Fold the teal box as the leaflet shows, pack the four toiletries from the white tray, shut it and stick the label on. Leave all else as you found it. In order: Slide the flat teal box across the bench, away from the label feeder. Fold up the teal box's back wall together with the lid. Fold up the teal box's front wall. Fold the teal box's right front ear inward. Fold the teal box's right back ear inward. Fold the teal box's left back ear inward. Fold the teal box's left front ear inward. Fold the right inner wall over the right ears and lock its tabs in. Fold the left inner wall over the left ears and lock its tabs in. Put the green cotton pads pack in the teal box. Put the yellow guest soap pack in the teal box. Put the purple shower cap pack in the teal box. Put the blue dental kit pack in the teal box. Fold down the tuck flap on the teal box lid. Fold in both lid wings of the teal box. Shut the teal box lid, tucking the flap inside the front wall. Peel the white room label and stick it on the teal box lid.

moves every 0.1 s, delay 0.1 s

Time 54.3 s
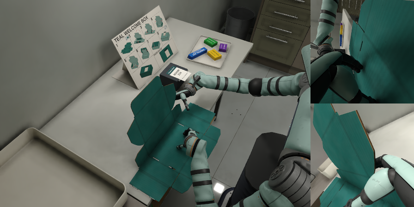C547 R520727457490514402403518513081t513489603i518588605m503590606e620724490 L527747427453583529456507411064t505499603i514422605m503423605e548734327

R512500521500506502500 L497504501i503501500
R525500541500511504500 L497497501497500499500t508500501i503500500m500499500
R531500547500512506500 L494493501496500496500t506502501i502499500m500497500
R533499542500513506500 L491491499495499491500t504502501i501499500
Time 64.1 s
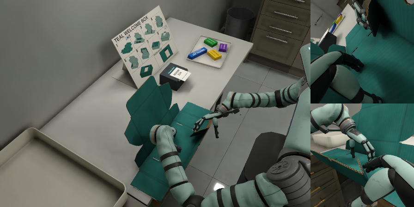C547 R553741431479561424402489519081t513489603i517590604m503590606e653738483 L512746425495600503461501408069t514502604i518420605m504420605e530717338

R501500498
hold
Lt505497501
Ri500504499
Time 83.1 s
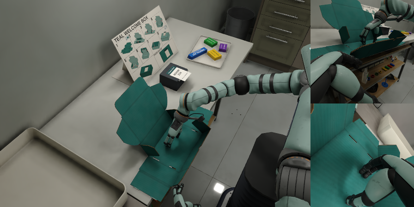C547 R516746426495600503436499424049t512507605i518570605m504569605e595709478 L528747364557561555563510423081t512510603i518411604m503410605e578719279

Rt502513499i500494500m500499500 L478484519
Rt502509500i500497500m500502500 L482484523m500499500
Rt502506500i500499500m500503500 L489487528
Rt502505500i500501500 L496489531
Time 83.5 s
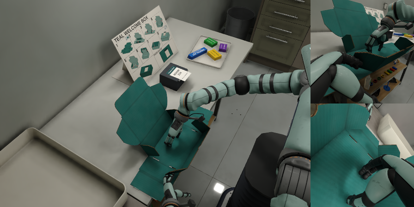C547 R516746426495600503435499424046t511508604i518567605m504567605e595709479 L519740372557561555563510423081t512510603i518412605m503411605e566718283

Rt502504500m500502500 L506493531
Rt502503501i500503501 L514497529i500498499e497510510
Rm500502501 L521502524i500498499
Rt502502501 L526505519
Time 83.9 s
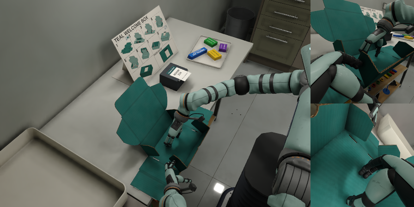C547 R516746426495600503436499424048t511507604i517566605m504569605e595709479 L523739385556562555564510423081t512510603i517412605m503410605e560720288

Rt502502500 L525507512
Ri500504500 L520507505i501496499
L512505502
Li501496499
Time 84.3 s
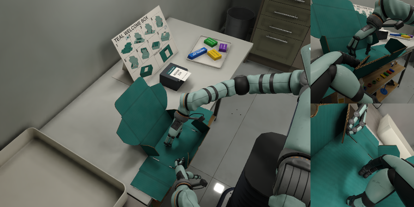C547 R516746426495600502436499423049t511507604i517566605m504571605e595709479 L532742389556562555564510424081t512510603i518411604m503410605e564723289

hold
Rt502501501 Li500501500
hold
Li500501500
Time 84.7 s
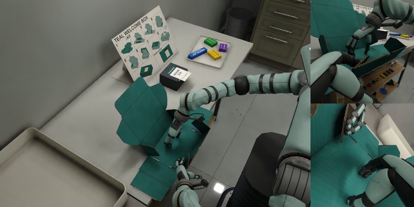C547 R516746426495600502436499423049t511507604i517567605m504571605e595709479 L533742389556561555564510424081t512510603i518411604m503410605e565723289

hold
Li499498499
hold
Li499497499
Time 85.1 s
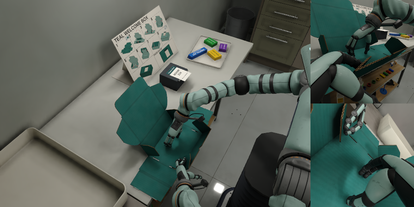C547 R516746426495600503436499424049t511507604i517567605m504571605e595709479 L533742389556561555564510424081t512510603i518413605m503410605e565723289

Li500496499
hold
Li500498499
hold
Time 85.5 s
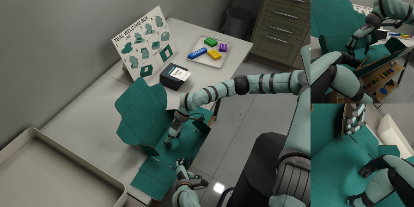C547 R516746426495600503436499424049t511507604i517567605m504571605e595709479 L533742389556561555564510424081t512510603i518411604m503410605e565723289

hold
hold
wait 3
L498498500
L486493497
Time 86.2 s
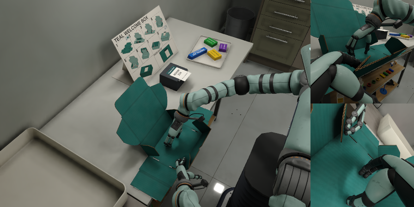C547 R516746426495600503436499424049t511507604i517567605m504571605e595709479 L533742389556561555564510424081t512510603i518411604m503410605e565723289

L473489492
L470491484
L474494476i500498499
L479494474502499499500i500499500
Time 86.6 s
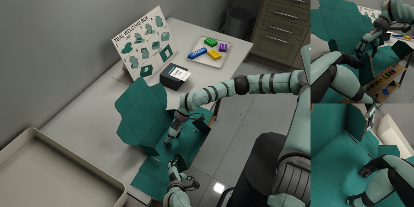C547 R516746426495600503436499424049t511507604i517567605m504571605e595709479 L523739385556561555564510424081t512510603i518412605m503410605e561720289

L482492477504497496500
L481485490506494493500
L478477503509492491500
L479476512510491490500
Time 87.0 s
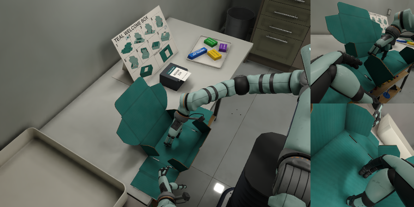C547 R516746426495600503436499424049t511507604i517567605m504571605e595709479 L514735376557555561568511427081t512510603i518411604m503410605e560718287

L483479518510491489500
L489484525510491489500
L493489532510490489500
L496492536510490490500
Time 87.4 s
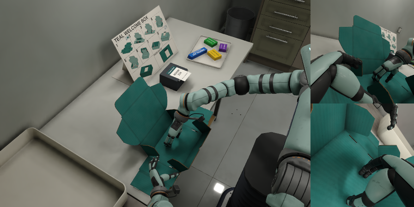C547 R516746426495600503436499424049t511507604i517567605m504571605e595709479 L506725384555535576578509439081t512510603i518411604m503410605e557721291

L498494534509491491500
L499496522506495494500
hold
hold
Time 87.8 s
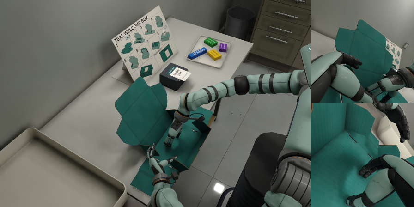C547 R516746426495600503436499424049t511507604i517567605m504571605e595709479 L505722397549518585586506449081t512510603i518411604m503410605e556726299

hold
hold
L491504514499500498500
L483509527497500496500
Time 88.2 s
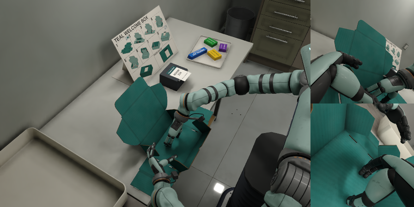C547 R516746426495600503436499424049t511507604i517567605m504571605e595709479 L504722398549517585586505449081t512510603i518411604m503410605e556726299

L485510524495500493500
L492510514494499490500
L501508503494499490500
L509504496495500493500
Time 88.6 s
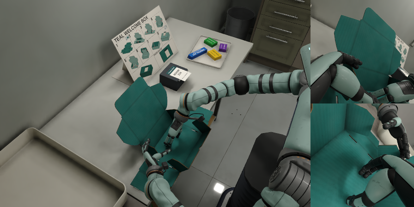C547 R516746426495600503436499424049t511507604i517567605m504571605e595709479 L499727407551517584586491450081t512510603i518411604m504410605e548725305

L513503493497500496500
L514503492498500498500
L515503491499500499500m497501500
L515502492501500501500
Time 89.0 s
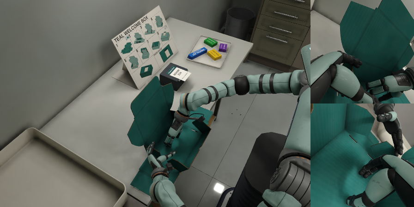C547 R516746426495600503435499424049t511507604i517567605m504571605e595709479 L505728403552518584586486450081t512510603i518411604m507410605e549722300

L512499493504501506500m496500500
L511496494507501511500m496500500
L515496492507500512500m498500500
L519499490506500511500m500500501
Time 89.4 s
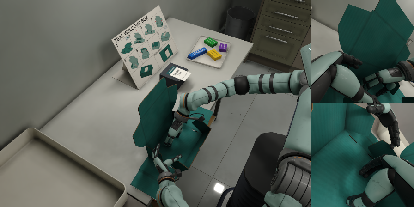C547 R516746426495600503436499424049t511507604i517567605m504571605e595709479 L511727400550518585586500449081t512510603i518411604m503410605e556726298

L514504493507500511500m501500500
L505508498508500512500
L496506505505500508500
R500499501500500500500 L500499501500500500500
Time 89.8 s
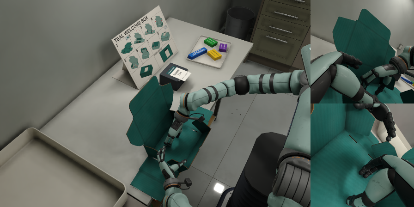C547 R516746426495600503436499424049t511507604i517568605m504571605e595709479 L515729397547518587585517450081t513510603i518411604m503411605e568734300

hold
hold
hold
hold
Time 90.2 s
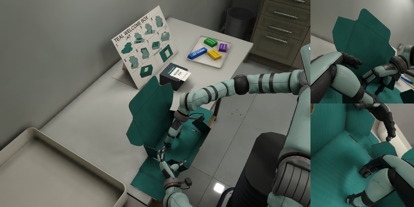C547 R516746426495600503436499423050t512508605i517570605m504571606e594709479 L515729397547518587585518450081t514510603i518411604m503411605e568734299

Lt498501500
Le497496497
L500499500e494493493
Le493492492
Lt498499500
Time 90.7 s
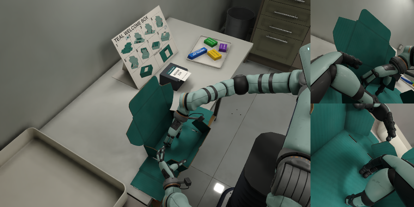C547 R516746426496600503436499424051t513507605i517570605m504571606e595709479 L514729397547518587585517450081t513511603i518411604m503411605e566732298

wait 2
R501500500
Rt500500499i500501500 L501498500
Le494493495
Rt500501500 Lt500499500e486483488
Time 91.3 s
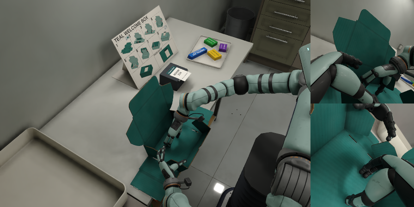C547 R516746426495600503436499424051t513507605i517570605m504571606e595709479 L515728397547518587585517450081t512511603i518411604m503411605e566731296

L502499501t501500500e482477486
Le482477488
Le483478491
Le486482494
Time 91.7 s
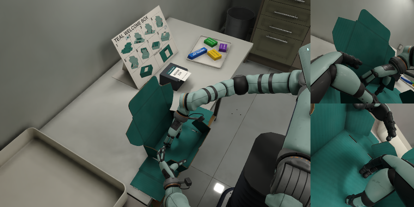C547 R516746426495600503436499424051t513507605i517571605m504571606e595709479 L515728397547518587585518450081t512510603i518411604m503411605e559722291

L501499500
hold
hold
hold
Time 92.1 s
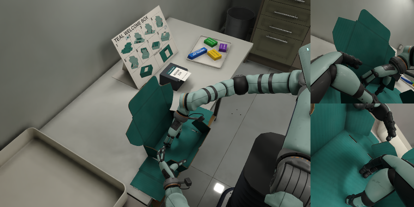C547 R516746426495600503436499424051t513508605i517571605m504571606e595709479 L515728397547518587585518451081t513510603i518411604m503411605e556717289

R501505500 L502500501501501501500
R501509500499501501500 L501502502502501502500
R502510501t500501500i501501501m500501500 L496502505e501512511
L490501510501500501500e497513515
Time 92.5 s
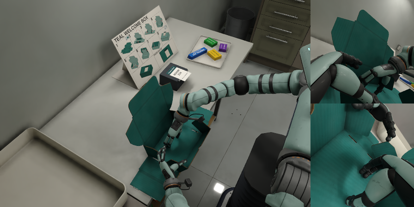C547 R516746426495600503435499424051t511507604i517571605m504571605e595709479 L515729397547517586584520450081t514511603i518411604m503411605e556719290

Ri501501500 L487502513501500502500e497514517
L488503512e498514517
Ri501501500 L492505509499500498500t497500500e498508511
Rt502501501 L496506506497499495500e497502505
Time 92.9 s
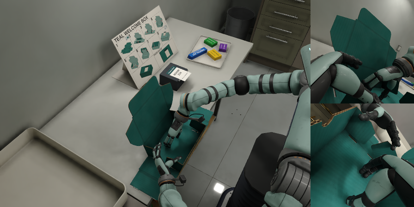C547 R516746426495600503435499424052t512507604i518571605m504571605e595709479 L510730402547517586584521450081t515510603i518411604m503411605e555725297

R501510501 L498504503497499496500t496500499e498500501
L499503501
Rt503501500 Lt496501499
hold
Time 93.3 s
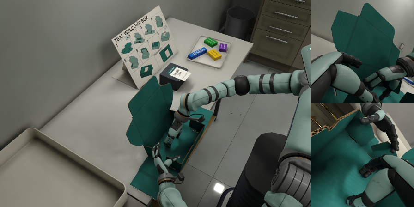C547 R516746426495600503435499424051t511507604i517571605m504571605e594709478 L509731403547518586585517450081t514510603i518411604m507411605e554725298

Lt496501499
Rt504501501i502501500 Lt497497501i500505501m496503500
L501503501t499490501i500507501m496508500
L502504502t499489501m496511500
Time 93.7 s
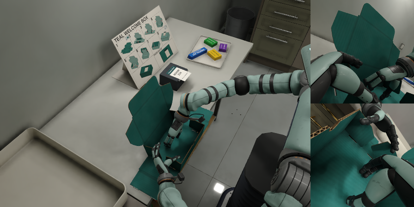C547 R516746426495600503435499424052t512507604i518571605m504571605e595709479 L509731403547518586585517450081t513509603i518414605m507413605e554725298

Ri501500500 L503505502501500499500t500491501i500505500m497505500
Rt504502501 L503505503t500495501i500505500m497504500
Rt505502501 L503505503500500499500t499495499i500506500m497503500
L503506502t496498498i500506500m497504500
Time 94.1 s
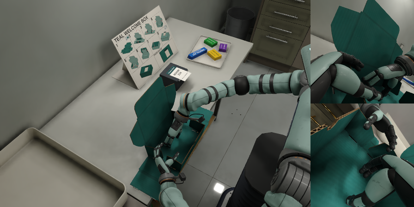C547 R516746426495600503435499424052t512507605i518571605m504572605e594709478 L511732404547517587585518450059t519493606i518422605m506422605e555726299

L504507501500501500500m497502500
Ri500500501 L504507500i500502500
Ri500499501 L502506500501500500500t491507500i500499500
Lm498499500
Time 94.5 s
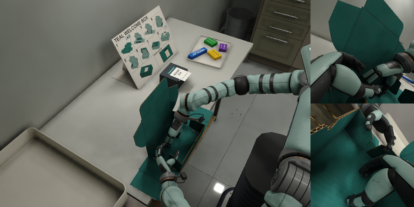C547 R516746426495600503435499424051t512508605i518572605m504572605e594709478 L512733405548518586584518449048t523487605i518426605m506425605e555726299

Rt505501500 Lt490509500i500498500
Lm498498500
Ri499499500 Lt490508499
Rt506501500 Lt490508499i500499500
hold
Ri499499500
R500509500t507497501i499502500m500503500
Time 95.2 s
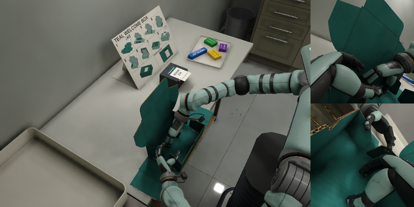C547 R516746426495600502435498424051t512508604i518572606m504572605e595709478 L512733405548519586584518449052t523489605i518424605m506424605e555726299

R500501500i499502499
R500490501499501500500t507496501 Lt490508499
R502476501496503500500t505496500i500502500 L501505498
R506464502494504500500t497499500
R510456503490507500500t495500500
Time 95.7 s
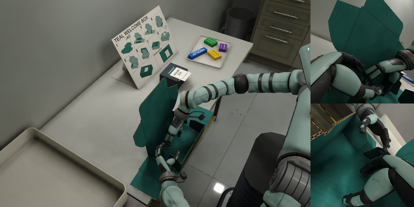C547 R516741426495600500434497425057t518504605i517574605m504574605e595707481 L512733405548519586584518449053t523490605i518424605m506425605e555726299

R513453505487509499500
R516461508486510499500
R518474510486511499500
R521485512485511499500
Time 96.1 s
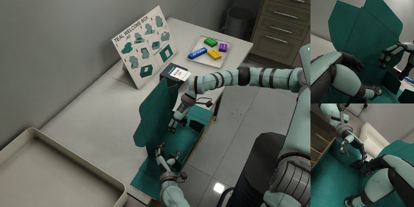C547 R522723428495599484425485436058t514504605i517575606m504574605e599703489 L512733405548519586584518449053t523490605i518424605m506424605e555726299

R522493514485510499500
R523498515485510498500
R523500515486510498500
R523500514486510499500
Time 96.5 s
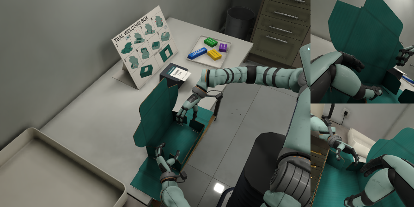C547 R531719434492593463415474454058t513504605i517575606m504574605e612709497 L512733405548519586584518449053t523490605i518424605m506424605e555726299

R523499514486510499500e538520506
R523499514486510499500
R523500514485511499500
R524500514485511499500
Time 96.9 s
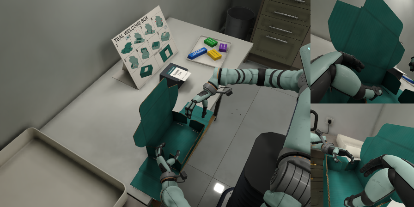C547 R540718439486584448410468471058t513504605i517575606m504574605e629717501 L512733405548519586584518449053t523490605i518424605m506424605e555726299

R524500514486510498500
R523500513486510499500
R522500513486510499500
R523500513486510499500
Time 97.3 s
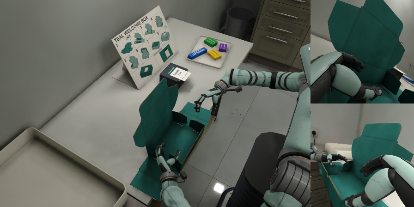C547 R552718447476569432406465497058t513504605i517575606m504574605e648723501 L512733405548519586584518449053t523490605i518424605m506424605e555726299

R523500512486510499500e541510488
R523502511485510499500e540511484
R522504510485510499500e539509482
R520508509486511499500e538509479
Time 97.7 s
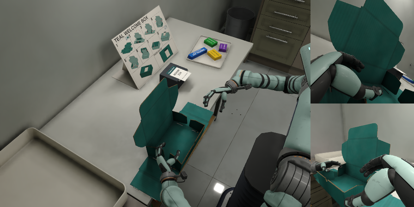C547 R562718452466553423407469520058t513504605i517575606m504574605e666727496 L512733405548519586584518449053t523490605i518424605m506424605e555726299

R519512506486511499500e536510474
R517520502486510499500e533512468
R515526499486510499500e530512463
R514531496486510499500e527511461
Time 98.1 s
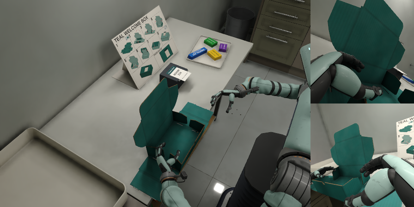C547 R571723456453537419412477541058t513504605i517575606m504574605e682731485 L512733405548519586584518449054t523490605i518424605m506424605e555726299

R513535494486510499500
R512536494486511498500
R511536494486511498500
R509539493488509499500e508511452
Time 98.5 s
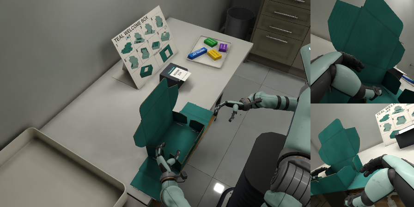C547 R576738454441520422420489558058t513504605i517575606m504574605e693735467 L512733405548519586584518449054t523490605i518424605m506424605e555726299

R505540492490507499500e499513449
R498539491494504499500e489512458
R493535491e484511472
R494521494500500500500e489507487
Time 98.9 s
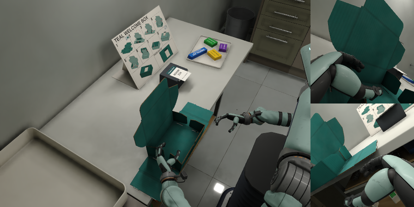C547 R578755452432508427426500568058t513504605i517575606m504574605e693740447 L512732405548519586584518449054t523490605i518424605m506424605e555726299

hold
hold
hold
R491498505
